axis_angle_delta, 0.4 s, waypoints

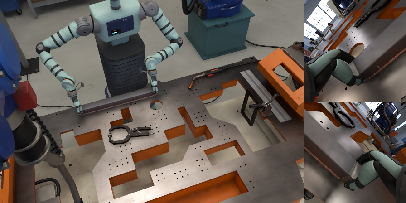R 408 -435 35, 0 4 -100, 100 -7 -1, 54, tips 9 6 104, 16 72 105, 1 73 105. L 456 81 34, 1 -5 -100, -100 8 -1, 42, tips 13 -11 104, 18 -66 105, 3 -66 105. Base. Camera 1731 -369 1435, -63 21 -75, 39 92 -6

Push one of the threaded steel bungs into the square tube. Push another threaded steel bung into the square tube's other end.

right position: -0.1 -0.4 -0.1; gripper: 6.4; thumb: 0.4 -0.5 0.1; index: 0.0 0.5 0.0; middle: 0.2 0.5 0.0
left position: -0.1 -0.1 0.2; rotation: -0.51 0.25 0.82 0.2; gripper: 2.8; thumb: 0.8 -4.2 -1.6; index: -0.1 2.9 -0.9; middle: 0.2 1.7 -0.5
base: 0.0 -0.1 0.0
